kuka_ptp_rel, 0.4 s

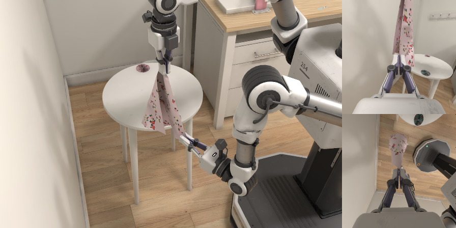R joints 152 -15 69 14 -82 -101, 585 -110 1042, 0 1 -100, -96 -28 0, 1. L joints 118 -19 119 141 -106 5, 548 -16 828, 54 -83 13, -84 -54 0, 2. Torso joints 461. Camera 813 688 1662, -21 -69 -70, -96 29 0

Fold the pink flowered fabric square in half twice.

R: PTP_REL {A1 -0.28, A2 0.62, A3 0.60, A4 0.91, A5 0.53, A6 -0.28}
R: GRIP(1.8)
L: PTP_REL {A1 1.33, A2 2.21, A3 1.12, A4 -3.20, A5 2.85, A6 -0.58}
L: GRIP(4.7)
